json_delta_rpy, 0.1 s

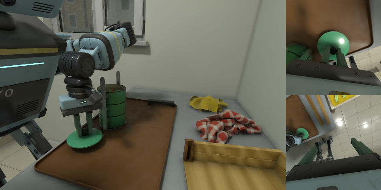R 418 -272 343, 0 0 -100, 0 -100 0, 110. L 431 21 52, 0 0 -100, -49 -87 0, 21. Base. Camera 774 -280 324, -40 85 -33, 90 44 3

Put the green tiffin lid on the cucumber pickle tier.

{"left": {"position": {"x": -0.1, "y": 0.0, "z": 20.0}, "grip": 0.00}}
